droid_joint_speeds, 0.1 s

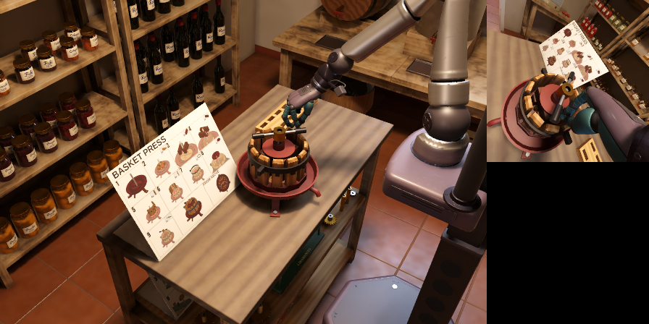R joints 46 28 50 122 27 16 -75, 465 74 223, 0 1 -100, 69 72 1, 0, tips 12 49 122, 24 49 125, 6 65 125, -10 40 65, -21 39 59. Torso joints 816. Base. Camera -136 1162 1119, 46 -61 -65, -80 -60 0

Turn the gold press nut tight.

[-1.15, -0.16, -0.36, 0.01, 0.14, -0.40, 0.62, 1.00, 0.000, 0.000, 0.000, 0.016, 0.008, -0.004, 0.000, -0.021, -0.001, 0.000, 0.000, 0.000, 0.000, 0.000, 0.000, 0.000, 0.000, 0.000, 0.00]
